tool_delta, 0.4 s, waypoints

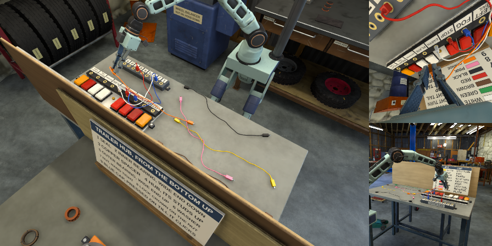R -310 694 825, -49 80 -36, 58 -1 -82, 12. Base. Camera 836, 2 81 59, 100 -3 0

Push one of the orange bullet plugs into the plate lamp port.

R516491552514486516488 B500500500
